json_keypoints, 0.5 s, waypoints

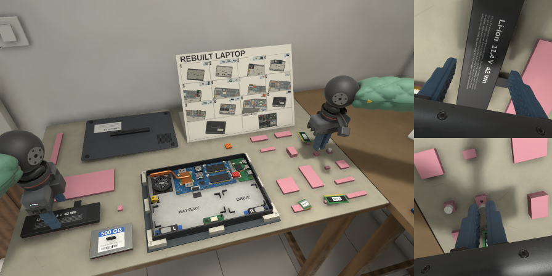R 802 -273 43, 1 0 -100, 0 100 0, 10. L 743 519 55, 0 0 -100, 100 -1 0, 69. Camera 286 254 635, 72 -20 -66, -26 -97 1
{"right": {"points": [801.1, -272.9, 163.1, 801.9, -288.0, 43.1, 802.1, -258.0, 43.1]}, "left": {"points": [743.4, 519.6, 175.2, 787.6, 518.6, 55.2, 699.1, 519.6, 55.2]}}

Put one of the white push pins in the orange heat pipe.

{"right": {"points": [806.3, -165.4, 203.6, 807.0, -178.6, 83.6, 807.1, -152.4, 83.6]}, "left": {"points": [743.3, 520.4, 174.7, 787.6, 519.5, 54.7, 699.1, 520.4, 54.7]}}
